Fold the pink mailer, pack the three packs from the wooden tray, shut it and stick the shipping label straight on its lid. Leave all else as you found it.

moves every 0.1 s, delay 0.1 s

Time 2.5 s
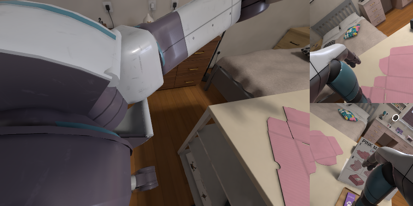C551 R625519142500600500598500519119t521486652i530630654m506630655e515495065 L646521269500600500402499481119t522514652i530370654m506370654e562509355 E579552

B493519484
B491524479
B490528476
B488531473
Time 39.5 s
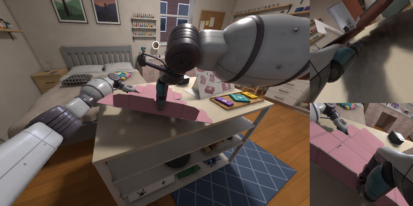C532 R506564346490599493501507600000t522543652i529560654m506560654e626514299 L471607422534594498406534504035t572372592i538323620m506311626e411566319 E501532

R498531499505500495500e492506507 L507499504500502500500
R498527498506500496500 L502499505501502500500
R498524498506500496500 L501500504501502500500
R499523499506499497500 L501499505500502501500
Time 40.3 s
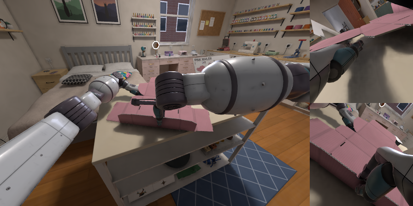C532 R506583346500600507502493600000t522543652i529560654m507558653e621521304 L474606425534594497407535510035t572372592i538323620m506311626e426559325 E501532

hold
hold
hold
hold
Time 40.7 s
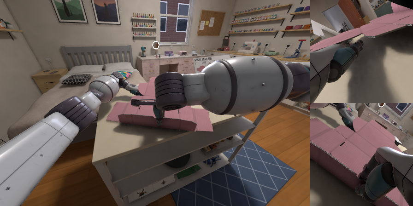C532 R506583346500600507502493600000t522543652i530560654m508558653e621520304 L474606425534594497407534510035t572372592i538323620m506311626e426559325 E501532

R500500500
hold
hold
Rm499494497
R500500500
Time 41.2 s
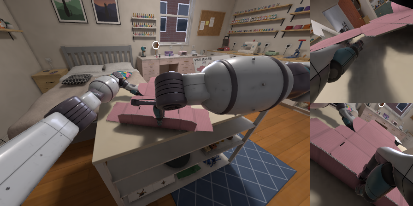C532 R506583346500600507502493600000t522543652i530560654m508558653e621520304 L474606425534594497407534510035t572372592i538323620m506311626e426559325 E501532

hold
hold
hold
R500502501t500522492i499482491m500496497
R500503502499500500500t500507498i500495498m500499499
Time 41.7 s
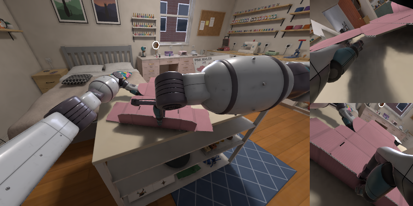C532 R506583346500600507502493600000t522543652i530560654m506559653e621520304 L474606425534594497407534510035t572372592i538323620m506311626e426559325 E501532

R500503502t500499500i500501500m500501500
R500503502499500500500
R500503501499500500500i500501500m500501500
R500502501498500500500t500500499i500501500m500501500
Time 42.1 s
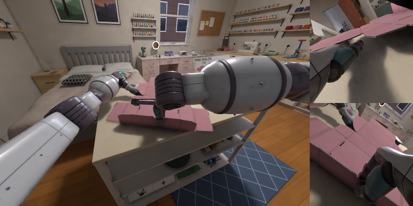C532 R506584346500600506502494600000t522540652i530562654m506559653e621520305 L474606425534594497407534510035t572372592i538323620m506311626e427559325 E501532

R500501501t500498499i500504500m500504500
R500501501t500494500i500511500m500511501
R500501501499499500500t500490501i500519500m500516501
R500502501t500487501i500518500m500516501
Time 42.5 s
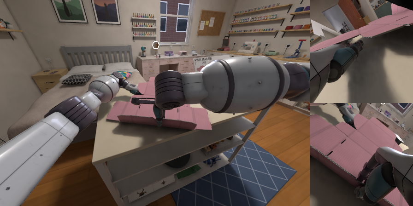C532 R506584347500600504502496600007t522537652i530566654m506564653e621520305 L474606425534594497407534510035t572372592i538323620m506311626e427559325 E501532

R500503502499500500500t500489501i500514500m500516501
R500505503t500490500i500511500m500515501
R500506504498500500500t500491501i500510501m500514501
R501506504t500494500
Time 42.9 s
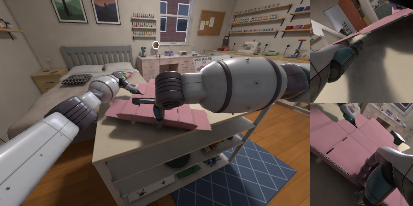C532 R506585347500600503502497600041t522524653i530586654m506584654e621521305 L474606425534594497407534510035t572372592i538323620m506311626e426559325 E501532

R500506504499500500500i500505500m500504500
R500506504499500500500t500499500i500504500
R500508503
R500511502 L500498500
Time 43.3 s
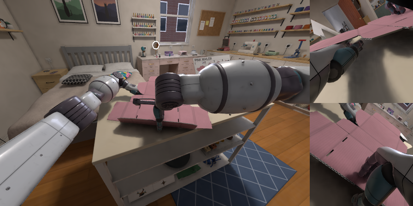C532 R506588349500600501502499600054t522518653i529591654m506593655e620523305 L474606425534594497407534510035t572372592i538323620m506311626e427559325 E501532

R500515501499500500500t500505500i500503500e500504501 L500491499
R500518500t500506499i500500501m500499500 L499484498
R500521499t500510499i500498500m500499500 L499480494t499499500
R500524499t500502500i501504501m500502501 L498481490
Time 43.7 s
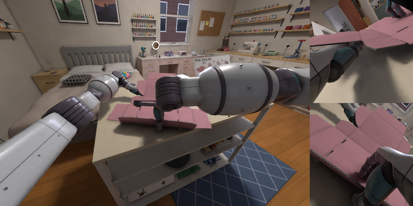C532 R506590350499600503502497600049t522521653i529590653m506591653e621524306 L474603425534594497407534510036t572372592i538323620m506311626e424560325 E501532

R500523499m500503501 L498483487
Ri501506502m500504502 L497485485t502500498
Ri501506502 L497489483
Rt500497501i501507502m500504502 L497491482t503500498
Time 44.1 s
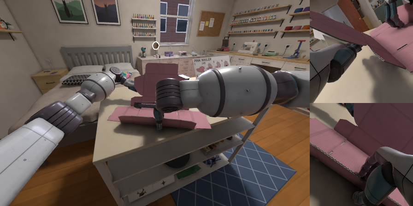C532 R506591351499600503502497600045t521525653i529589653m506591653e621525306 L474596420533594497406533510035t570372593i538323620m506311626e412563321 E501532

Rt500496501i501508502m500505502 L497495481t504500498
Ri501508503 L497500481e475509488
Rt500495501i501509503m500505503 L496504481499500499500t504501498e474509487
Rt500494501i502510503m500506503 L495508481499499500500t505501499
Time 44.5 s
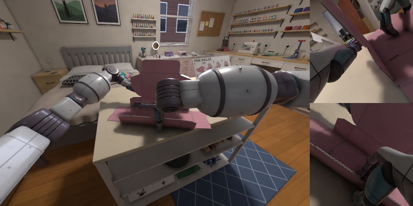C532 R506591351499600503502497600044t521526653i529590654m506591654e621525306 L473592411533594497406533509034t571371591i538323620m506311626e400567316 E501532

Ri502511502 L495511481500498501500t505502500
L494512482500497502500
R500522500t500495501i502512502m500506502 L493513483500496503500t504502501
L492513484500495504500t504503502
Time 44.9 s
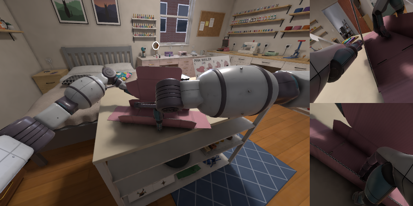C532 R506590351499600504502496600046t522524653i530590655m506592654e621525306 L471594402531595498405531506034t572371590i538323620m506311626e389572309 E501532

Rt499494500i502513501 L492514484500495505500
Rt499493500i502513501 L492514484500495505500e476501483
Ri502514501 L492516485500495504500t502502502e477501483
L493517486500495504500t502502503
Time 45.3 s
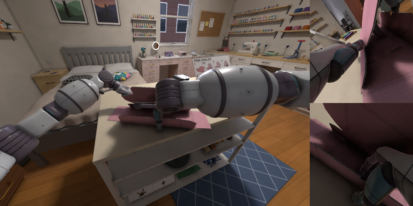C532 R506590350499600504502496600047t522524653i530591655m506593655e621525307 L468597396525597500403525499035t574372590i538323620m506311626e379573302 E501532

Ri502514501 L496516492t502502503
Lt507504504
Rt499493501i502514501 Lt510506504
hold
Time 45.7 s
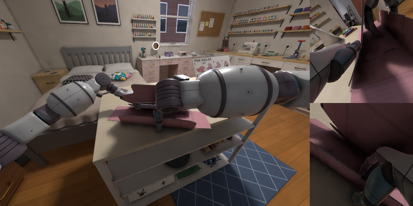C532 R506590350499600504502496600049t521524653i530592655m506594654e621525307 L466600390523597500403523491031t565368589i538323620m506311626e374574298 E501532

Ri501513501 Lt514508504
Lt515509505
Rt499492501 Lt514509506
Ri500511501m500504502 Lt514509507
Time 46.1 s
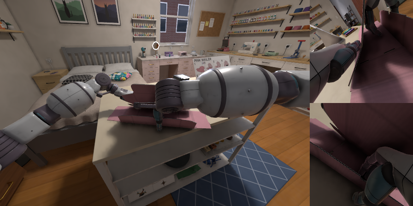C532 R506590350499600504502496600050t521524653i531594655m506594654e621525307 L466600390524597499403523491032t566369589i538323620m506311626e374574298 E501532

Lt515510507
Rt499492500i500510500m500503502 Lt517511506
Lt516511506
Lt517512506
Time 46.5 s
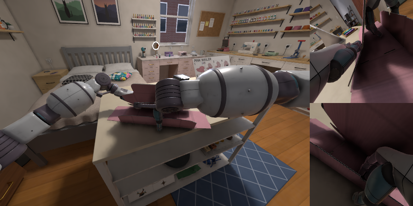C532 R505590350499600504502496600050t521524653i530594655m506594654e621525307 L466599390524597499403524491033t567370591i538323620m506311626e374574298 E501532

Rt500492500i499506500 Lt517511505
Ri499505501 Lt518511505
Ri499504501 Lt520511504
Rt500493501i499503501 L499510503504504503500t522513504
